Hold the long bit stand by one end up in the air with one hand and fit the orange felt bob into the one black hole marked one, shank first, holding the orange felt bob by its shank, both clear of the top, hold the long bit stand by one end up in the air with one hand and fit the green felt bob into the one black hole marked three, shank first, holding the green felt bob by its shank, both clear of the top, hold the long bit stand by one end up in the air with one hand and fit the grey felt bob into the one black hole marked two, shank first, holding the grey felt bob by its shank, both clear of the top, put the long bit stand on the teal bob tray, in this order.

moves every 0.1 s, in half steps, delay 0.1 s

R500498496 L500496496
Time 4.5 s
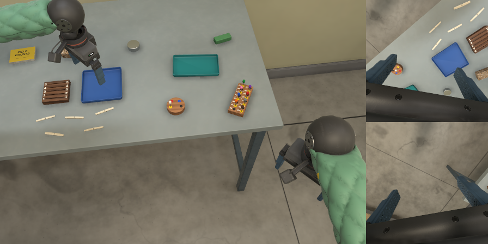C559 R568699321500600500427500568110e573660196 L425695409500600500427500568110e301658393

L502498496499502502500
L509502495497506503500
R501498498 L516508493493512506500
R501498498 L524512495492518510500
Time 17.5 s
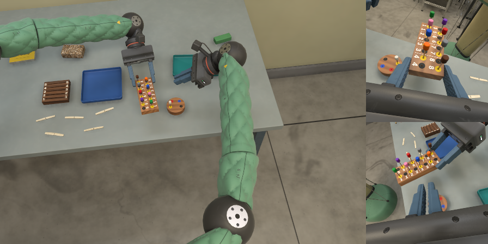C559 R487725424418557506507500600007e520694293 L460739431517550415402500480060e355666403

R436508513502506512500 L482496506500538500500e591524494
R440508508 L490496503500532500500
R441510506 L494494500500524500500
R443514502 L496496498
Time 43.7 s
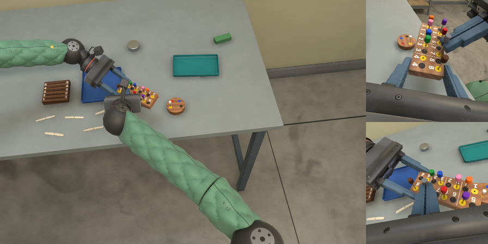C559 R447731418495551586600500506001e536694279 L443739426578549461456500410060e294668391

R499464497500496500505e496468509 L499494497500504500500
R499454497500488500500 L498496499500510500500
R498448499500480500500 L500496500501518498500
R500458500500472500500 L500496500501526498500
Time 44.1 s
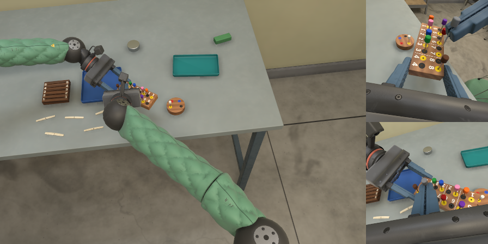C559 R446723418490551586599500512001e537688278 L443739426576550458451500413060e295668392

R503480499500466500500 L501494498500530500500e563500526
R507492499499462502500 L502496501500532500500
R506496496499462502500e501426498 L503494499500532500500
R506494496502466501500 L501496498500530500500
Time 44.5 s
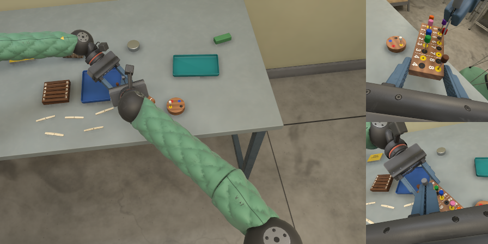C559 R447720419469551580594501535001e541678275 L443739427565549442434500425060e304668395

R505494493500470500500e485422509 L501494498500526500500
R507498494500474500500e488456508 L501496498500524500500
R507494494500474500500e496504505 L502494496500522500500
R506498492500474500500e506568500 L504494495500522500500
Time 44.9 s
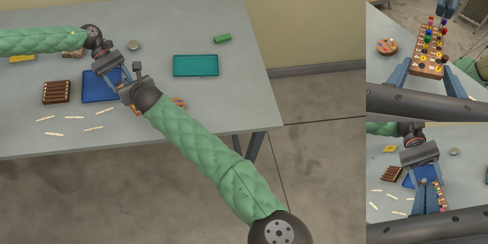C559 R449720419453551572584500554001e541663274 L443739427553549431420500439060e313668398

R505498489500472500500e512618498 L505496498500524500500
R507500488499468502500 L506496496500528500500
R508498486501464503500 L504498495500532500500
R505496483502462501500 L504494495500534500500
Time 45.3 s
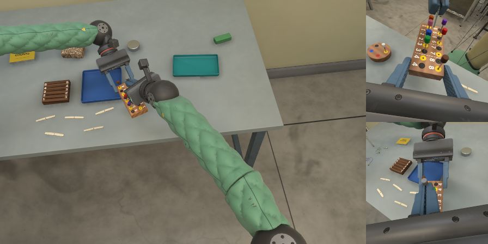C559 R450720418439551560571501571001e543678272 L444739427539549422411500455060e322668400

R504496480502462501500 L503494493500532500500e585510515
R504494480502462501500 L504494491500532500500e582506510
R505496478502462501500 L506496492500532500500e589508511
R505496478502464501500 L506496490500532500500
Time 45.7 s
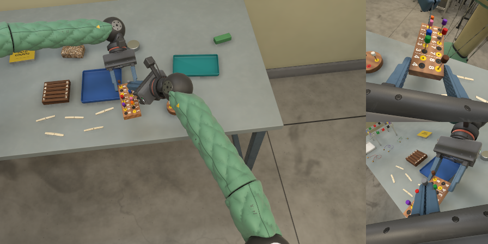C559 R452720414424550542549501587001e541697273 L445739426519550415402501478060e334667402

R503498477500464500500 L508494490500532500500
R501504477500464500500 L505498489500532500500
R498514478500468500500 L505496489500528500500
R499532482500476500500 L504496491500522500500
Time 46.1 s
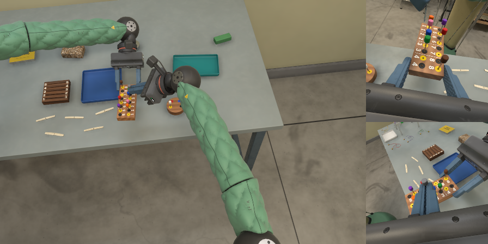C559 R452721410416549521525500597001e537702276 L447739424500550413400501501060e346667403

R495542487500482500500 L503494493499516502500
R497540492500488500500 L502494494499510502500
R498524495501494498500 L500494494500506500500
R500508496501498498500 L500496496
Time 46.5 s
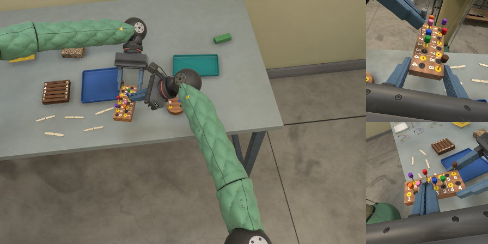C559 R452729408414549511513500599001e533707279 L447739424490549414401500511060e352668403

hold
R499496497
hold
hold
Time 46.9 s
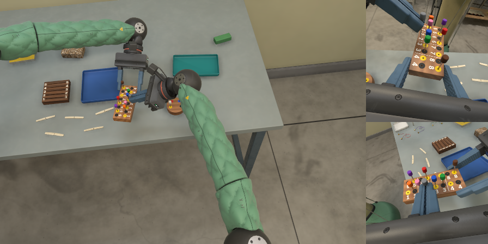C559 R452730408414550511513500599001e532708279 L447739423490550414401501512060e352668403

hold
L499496497
hold
hold
R497496497501500498500
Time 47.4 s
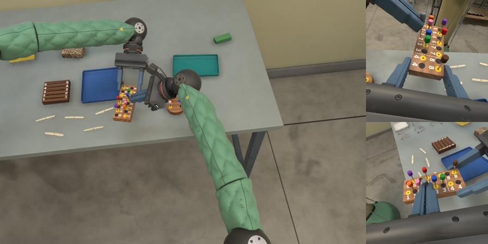C559 R452730408414550511513500599001e532708279 L447739424490550414401501512060e352668403

R493496497502500496500 L499496497
R488498497502500496500
R486498498
R486498498501500498500
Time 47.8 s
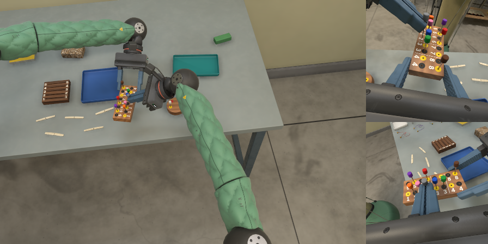C559 R450730408415551511513499599001e532707280 L447739424490550414401501512060e352668403

R488498497
R494498498
hold
hold
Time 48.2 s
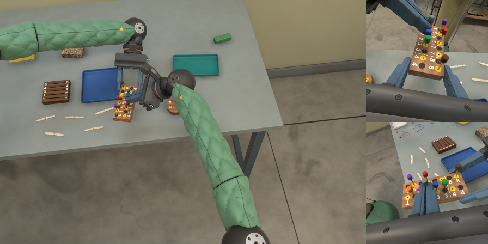C559 R448730409415552511513499599001e531707280 L447739424490550414401501512060e352668403

R499500497
R497502497
R497502497
R499502497
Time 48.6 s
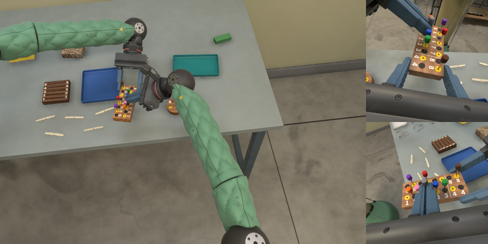C559 R447731409415552511513499599001e531707281 L447739424490550414401501512060e352668403

hold
hold
hold
hold
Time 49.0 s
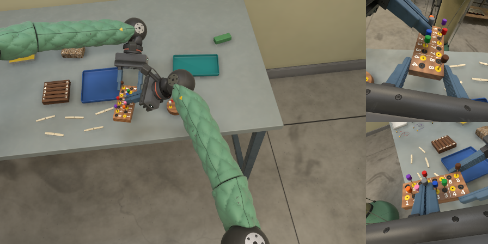C559 R448731409415552511513499599001e531708280 L447740424490550414401501512060e352668403

hold
hold
hold
R500500496
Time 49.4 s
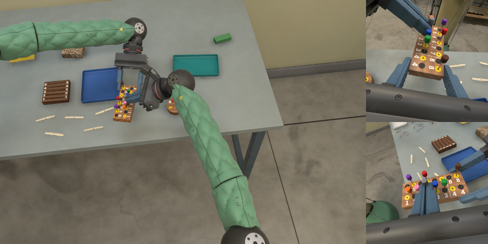C559 R448731409415552511513499599001e531708281 L447740424490550414401501512060e352668403

hold
hold
hold
R499498497
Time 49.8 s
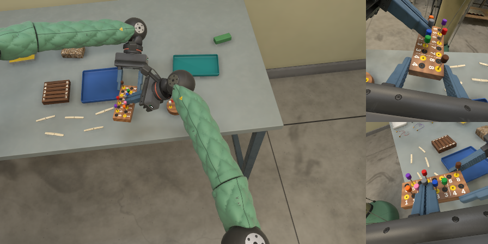C559 R448732409415552511513499599001e531708280 L447739424490550414401501512060e352668403

hold
hold
hold
R501498498
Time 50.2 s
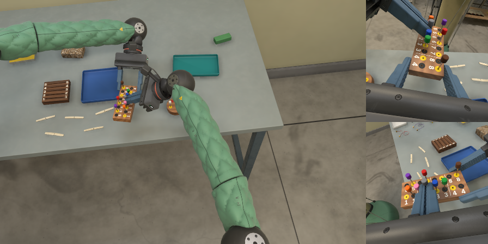C559 R448732409415552511513499599001e531708280 L447739424490550414401501512060e352668403

R501500498
R501504498
R499506497
R500506496
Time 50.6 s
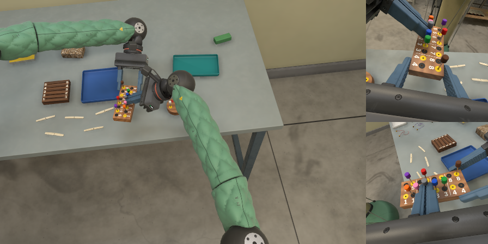C559 R448733409415552511512499599001e531708281 L447739424490550414401501512060e352668403

R500504496
hold
R499500497 L499494497497500501500
R501500498500500500500
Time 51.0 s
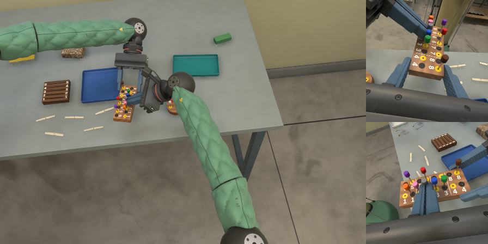C559 R448734409415552511513499599001e531709280 L447739424490550414401501512060e352668403

hold
hold
hold
R500496496500500500510
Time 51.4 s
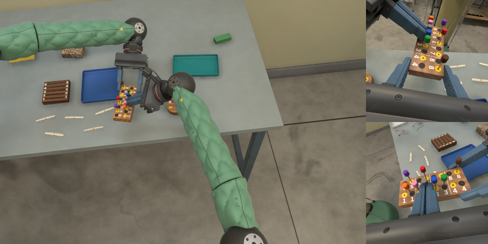C559 R448734409415552511513499599001e530709280 L447739424490549414401500512060e352668403

R500496496500500500507
hold
R499496497
R501496498
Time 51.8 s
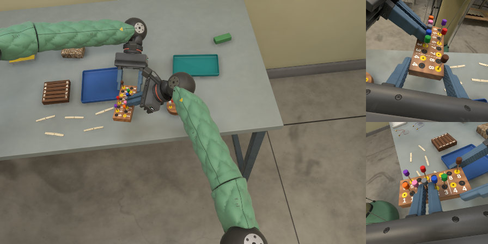C559 R448734409415552511512499599007e530710280 L447739424490549413401501512060e352668403

R508492497
R518486494502500501500
R529480492
R539478490
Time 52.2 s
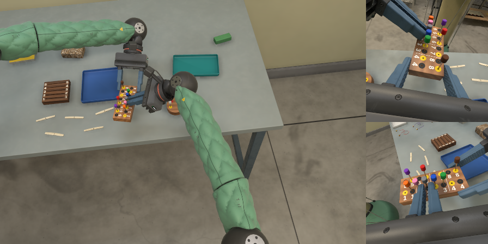C559 R449733409415552511513499599007e531709280 L447739424490549413401501512060e352668403

R557472487e509488495
R575470481500500500540e518482488
R588470469500500500540 L503494499500496500500
R589476457500500500540 L509494504500492500500e529510499
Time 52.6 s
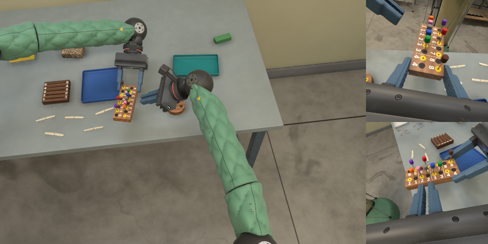C559 R463728406415551511513499599007e536706276 L447739424490549413401500512060e352668403

R589480448500500500540 L517494511500484500500
R588484443499500502540 L525496519500478500500
R587488441499498502540 L530498527500470500500
R585488442499500502540 L536498532500466500500
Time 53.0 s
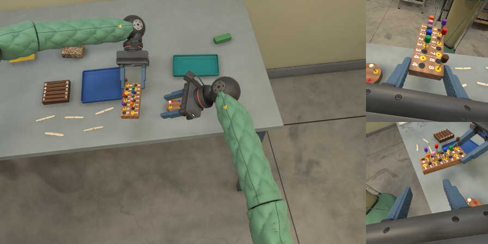C559 R482725395415551512513499599070e546705264 L451739427501549413400501499060e353668403

R586486438500500500529 L539498536500462500500
R586486438 L543496537500462500500e530522500
R579486444499498502500 L543496537500462500500e534520501
R571488449 L544496540498462499500
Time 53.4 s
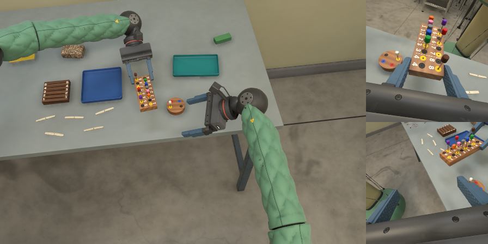C559 R497723385415551512513499599110e555705251 L459740434521549416403500476060e352670404

R550492462 L544500540498462499500
R534494475 L543502543500462500500
R513496488 L543502542500462500500
L543500543501460498500e530522501
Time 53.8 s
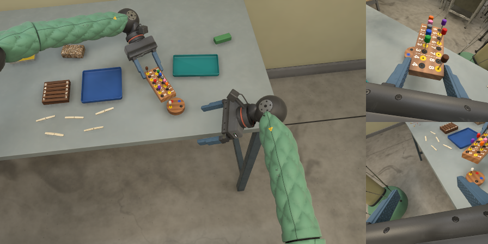C559 R509722377414550511512500599110e559705244 L469740445545549425414500448060e353673404

L543502542501462498500e531516498
Re492498518 L542502541500462500500e530520500
L542502539500462500500e528528501
L539502542500462500500e530526501
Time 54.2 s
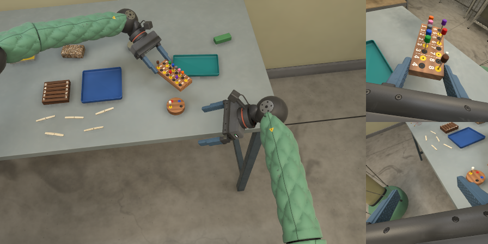C559 R510722376414550511512500599110e559704243 L478742454564549440432500427060e354674404

R499498497 L538506539501462498500e529524499
L538508539501462498500e526522500
L534512538500462500500e525524502
L533508535500462500500e526520500
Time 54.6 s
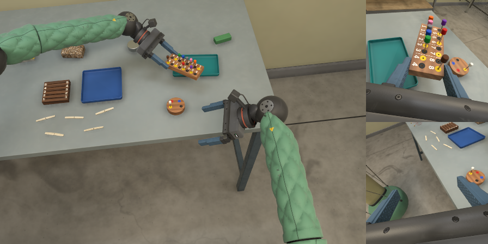C559 R510722377414550511512500599110e559704243 L486744463577549459453500411060e353675404

L531514534500462500500e524520499
L528512533501462498500e525518502
L525516530501462498500e523518501
L523516529500462500500e527520498
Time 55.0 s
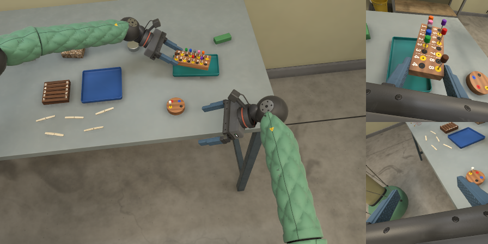C559 R510722377414550511512500599110e559704243 L492747470585549479476500403060e353675404

L521522524500470500500
L518524520502478501500
L514524512503488499500
L510518506
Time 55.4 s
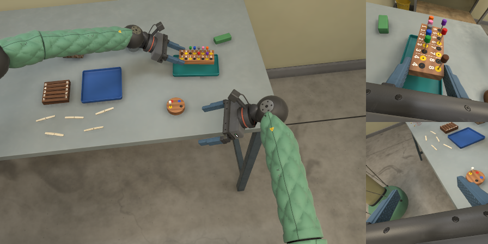C559 R510722377414550511512500599110e559704243 L496753477587549499499500400060e354677404

L504510502
hold
hold
hold
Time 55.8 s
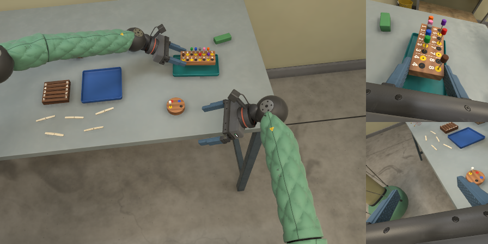C559 R509722377414550511512500599110e559704243 L497756478587548500500500400060e356680404

hold
hold
hold
L502492496
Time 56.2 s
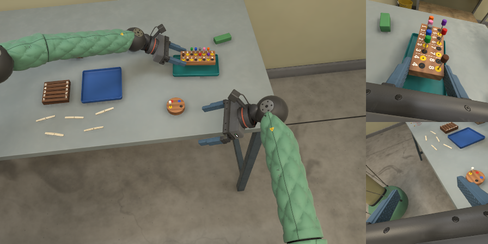C559 R510722377414550511512500599110e559704243 L497756478587548500500500400060e356680404

hold
hold
hold
L499506497
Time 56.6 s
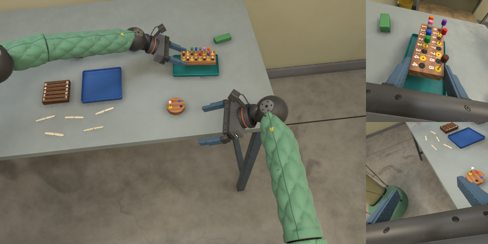C559 R510722377414550511512500599110e559704243 L498756477587548500500500400060e356679404

L497518497
L497530497
L497534497500498500500
L499528497
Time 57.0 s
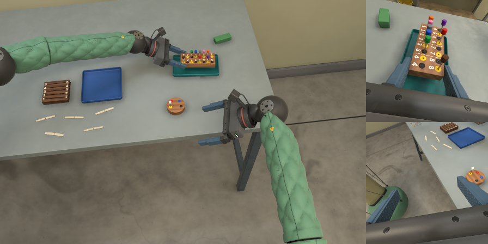C559 R510722377414550511512500599110e559704243 L497761477587549500500500400060e357682404

L500516496
L500508496
L500506496500500500511
hold
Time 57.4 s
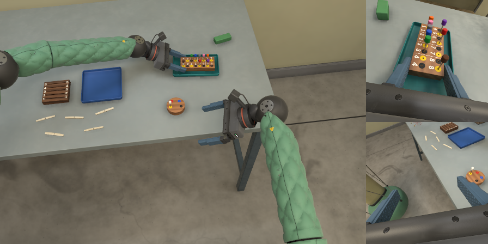C559 R510722377414550511512500599110e559704243 L497765477587549500500500400060e357686403

L499498497
hold
hold
hold
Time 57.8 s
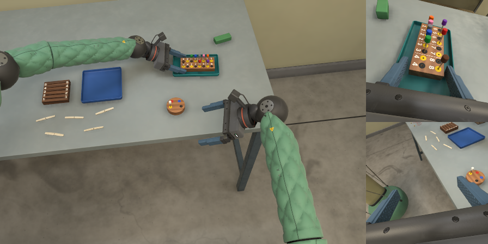C559 R510722377414550511512500599110e559704243 L497766477587549500500500400071e357686403

L495488496
L491478496
L482466497e507490499
L476456496e500482500
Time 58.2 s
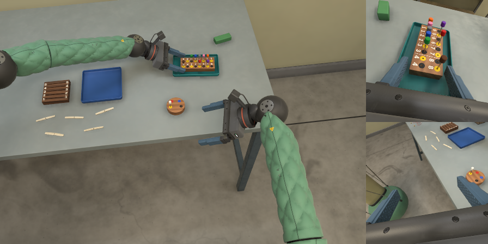C559 R510722377414550511512500599110e559704243 L496764477587549500500500400071e356685403

L466444499e489476500
L458440496
L451428499
L448430496500500500539
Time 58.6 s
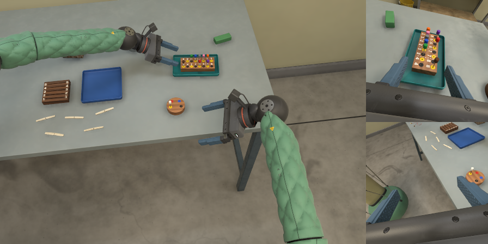C559 R510722377414550511512500599110e559702243 L488753477587548501501500400071e348677404

L451432497
L458442496
L471456497
L482472497e513492501
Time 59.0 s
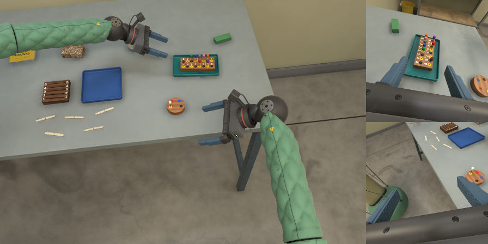C559 R510722376414550511512500599110e559703243 L479740477588548501501500400071e337669403

L493486497e521504502
Le523514503
L499492497
hold
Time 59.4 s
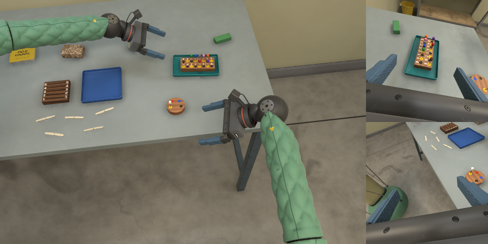C559 R510722377414550511512500599110e559704243 L477738477587548501501500400110e335666402

hold
hold
hold
hold
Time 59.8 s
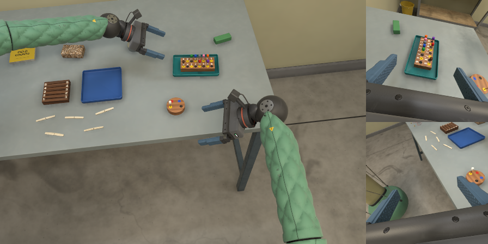C559 R509722377414550511512500599110e559704243 L477738477587548501501500400110e334666402

hold
hold
hold
hold
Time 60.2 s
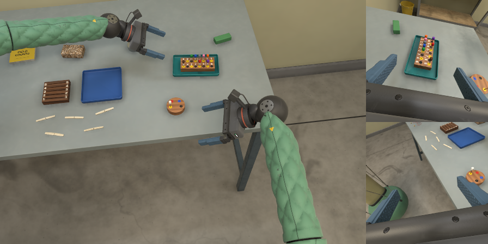C559 R509722377414550511512500599110e559704243 L477738477587548501501500400110e334666402

done
